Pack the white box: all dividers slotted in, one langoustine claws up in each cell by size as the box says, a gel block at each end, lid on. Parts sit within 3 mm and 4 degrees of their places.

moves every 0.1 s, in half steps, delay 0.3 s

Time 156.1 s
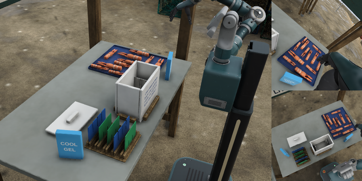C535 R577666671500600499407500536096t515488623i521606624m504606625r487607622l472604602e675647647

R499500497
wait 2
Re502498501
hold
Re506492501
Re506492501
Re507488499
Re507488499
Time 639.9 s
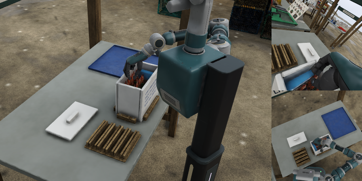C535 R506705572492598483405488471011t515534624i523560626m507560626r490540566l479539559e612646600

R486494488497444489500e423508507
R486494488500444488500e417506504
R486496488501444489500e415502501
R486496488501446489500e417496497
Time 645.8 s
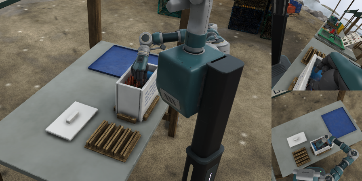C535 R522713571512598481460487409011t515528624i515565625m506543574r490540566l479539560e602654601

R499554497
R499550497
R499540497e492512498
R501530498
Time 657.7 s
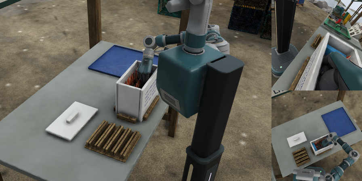C535 R532728590517598493460500409012t515528624i515566626m506544574r490540566l479539559e605656600

hold
hold
hold
Rt500503500i500496500
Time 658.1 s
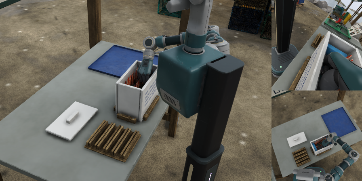C535 R532728590516598493460500409012t515528624i515566626m506544574r490540566l479539559e605656600

Rt500503499i500496499
Rt500505499i500495499m500500498r500500498l500501498
Rt500506499i500495499m500500497r500500497
Rm500500497l501500498
R499498497i501495499m500500497r500500497l500500498
Rm500500497
hold
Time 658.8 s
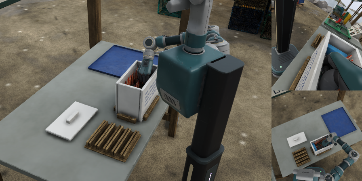C535 R532728591516598493460500409010t515529624i515564626m506544572r490540564l479540557e605656600

R499498497
R496496495
R493494496
R487494495
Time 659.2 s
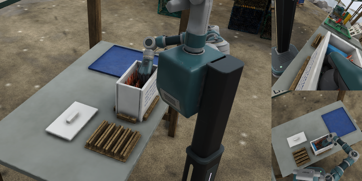C535 R532728591517598493460500409010t515529624i515564626m507544569r490540561l478539556e605656600

R485496494
R486500492
R490500494
R495502497
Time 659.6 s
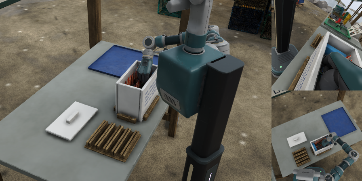C535 R530728590517598493459500409010t515529624i515564626m507544569r490540561l478539556e604656601

R499502497
hold
hold
R499500497
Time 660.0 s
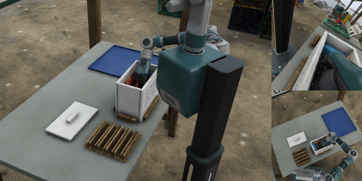C535 R528728590517598493460500409010t515529624i515564626m507544569r490540561l478539556e602657601

hold
hold
hold
Rt500502499i500498499
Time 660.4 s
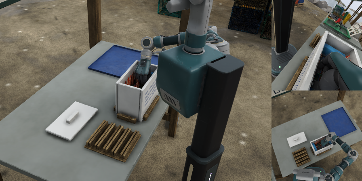C535 R528728590517598493460500409010t515529624i515564626m507544569r490540561l478539556e602657601

Rt499500500i500500501
Rt500499500i500501500
Rt500498500i500501500
Ri500501499
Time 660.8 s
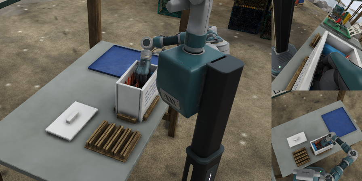C535 R528728590517598493460500409010t515529624i515565626m507544569r490540561l478539556e602657601

hold
Ri500501500m500500501r500500501
Rt501501500m500500502r500500502l500500502
Ri500499500m500500502
Ri500499500m500500502r500500502
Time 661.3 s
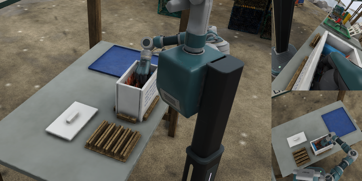C535 R528728590517598493460500409013t514527624i515566626m507544569r490540561l478539556e602657601

Rm500500502l501500501
R499498497
R499486497
R499472497
R499454497m500500501e504474505
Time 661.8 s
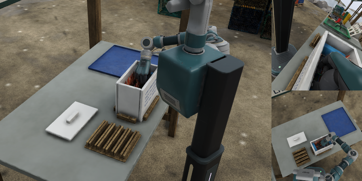C535 R528728590517598493460500409012t515528624i515566626m507544572r490540564l479539558e602657601

R492440498499500497500r500500501l500500501e497472505
R472432501498500495500m500500502e476474507
R451432502495500493500r500500501e448482507
R434436507496500491500l500500501e427480507
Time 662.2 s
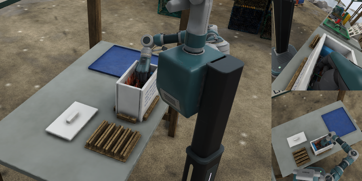C535 R528722590517598493460500409012t515528624i515566626m507544572r490540564l479539558e603653601

R432440508496500491500e422480504
R445454504496500491500
R465468501
R484484500499500497500r500500501
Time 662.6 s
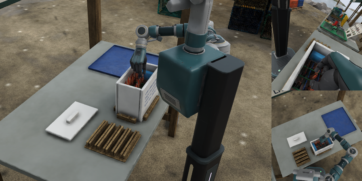C535 R518709591522597490459500409012t515528624i515566626m507544574r490540565l479539559e590649603

hold
hold
hold
hold
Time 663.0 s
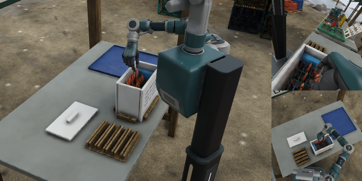C535 R512703592525596489459500409012t515528624i515566626m507544574r491540566l479539560e585647602

R514504496504500500500t500505500i500494500
R530510496507500499500
R555518496512500502500t500505500i500493500
R571526496517500503500t500504500i501493500
R580534496519500504500t500504500i501493500e584494497
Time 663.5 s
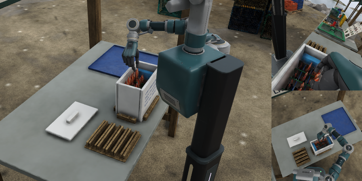C535 R513704592525596490459501409008t515530624i515563626m507544574r491540566l479539560e587647603

R573542497517500503500t500504500i501493499
R548550500512500502500t500505500i501495499
R525558500t500505500
R508552502t500505500
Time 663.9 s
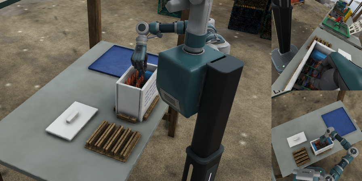C535 R527710592523597501459510409000t515536624i516555626m507544574r491540566l479539560e603647602

R502540501t500502499i500498499
R500520500t500505498i500494498m500500498r500500498l500500498
Rm500500497r500500497
Ri501495499m500500497l500500497
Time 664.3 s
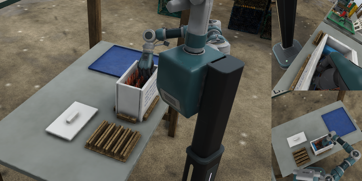C535 R532720593522597505459514410000t515540625i517552626m507544574r491540566l479539560e605651601

Rm500500497r500500497
Rm500500497l500501498
Rr499501498
R499500497
